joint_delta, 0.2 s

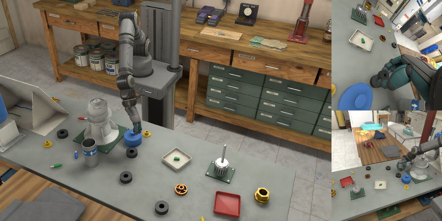R joints -11 33 12 99 20 21 -42, 508 230 124, -7 -6 -100, 69 71 -9, 22, tips 13 22 104, 21 57 105, 5 57 105. Torso joints 575. Base. Camera 1407 797 1014, -73 -34 -60, -44 90 2

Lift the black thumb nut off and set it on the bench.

R347587392469495405658485t501512496i499493498m500495498
